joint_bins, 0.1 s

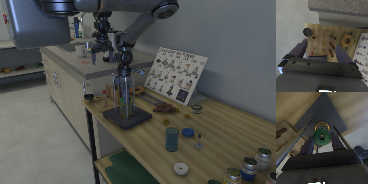R joints 89 8 -123 106 -58 -10 28, 344 -27 877, 0 0 -100, -37 -93 0, 57. L joints 114 36 -131 130 -70 -3 82, 355 248 1008, 1 21 -98, 100 -9 -1, 94. Torso joints 499. Base. Camera -133 -895 1312, 50 78 -38, 84 -55 -2

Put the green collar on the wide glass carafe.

127 128 128 128 128 127 128 141 128 128 128 128 128 128 128 255 128 128 128 128
